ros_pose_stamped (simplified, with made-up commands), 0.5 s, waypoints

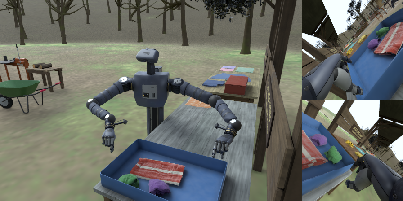R 683 -121 918, 45 14 -88, 84 27 47, 26, tips 15 18 125, 15 75 125, 6 43 74, -10 41 66, -22 39 60. L 668 502 939, 47 -16 -87, -69 54 -48, 62, tips 15 6 124, 15 -99 125, 6 -43 74, -10 -40 66, -22 -39 59. Base. Camera 1659 340 1616, -92 -20 -34, -20 98 -2
right_pose: {position: {x: 0.6831, y: -0.1209, z: 0.9180}, orientation: {x: 0.571, y: 0.785, z: 0.195, w: 0.143}}
right_gripper: {position: 0.0262}
right_thumb: {thumb_x: 0.0149, thumb_y: 0.0181, thumb_z: 0.1245}
right_index: {index_x: 0.0149, index_y: 0.0752, index_z: 0.1252}
right_middle: {middle_x: 0.0064, middle_y: 0.0433, middle_z: 0.0743}
right_ring: {ring_x: -0.0101, ring_y: 0.0405, ring_z: 0.0659}
right_little: {little_x: -0.0217, little_y: 0.0393, little_z: 0.0599}
left_pose: {position: {x: 0.6677, y: 0.5018, z: 0.9386}, orientation: {x: -0.440, y: 0.860, z: -0.187, w: 0.179}}
left_gripper: {position: 0.0621}
left_thumb: {thumb_x: 0.0148, thumb_y: 0.0057, thumb_z: 0.1243}
left_index: {index_x: 0.0151, index_y: -0.0994, index_z: 0.1254}
left_middle: {middle_x: 0.0060, middle_y: -0.0433, middle_z: 0.0743}
left_ring: {ring_x: -0.0100, ring_y: -0.0398, ring_z: 0.0661}
left_little: {little_x: -0.0217, little_y: -0.0395, little_z: 0.0593}
base: {forward: 0.0000, left: 0.0000, turn_left: 0.000}

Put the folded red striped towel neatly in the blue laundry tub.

right_pose: {position: {x: 0.6833, y: -0.1210, z: 0.9176}, orientation: {x: 0.571, y: 0.785, z: 0.194, w: 0.143}}
right_gripper: {position: 0.0266}
right_thumb: {thumb_x: 0.0150, thumb_y: 0.0174, thumb_z: 0.1246}
right_index: {index_x: 0.0148, index_y: 0.0753, index_z: 0.1251}
right_middle: {middle_x: 0.0064, middle_y: 0.0434, middle_z: 0.0744}
right_ring: {ring_x: -0.0101, ring_y: 0.0406, ring_z: 0.0657}
right_little: {little_x: -0.0214, little_y: 0.0392, little_z: 0.0592}
left_pose: {position: {x: 0.7319, y: 0.4573, z: 0.9267}, orientation: {x: -0.523, y: 0.814, z: -0.172, w: 0.184}}
left_gripper: {position: 0.0617}
left_thumb: {thumb_x: 0.0148, thumb_y: 0.0056, thumb_z: 0.1243}
left_index: {index_x: 0.0152, index_y: -0.0986, index_z: 0.1252}
left_middle: {middle_x: 0.0058, middle_y: -0.0436, middle_z: 0.0744}
left_little: {little_x: -0.0215, little_y: -0.0395, little_z: 0.0594}
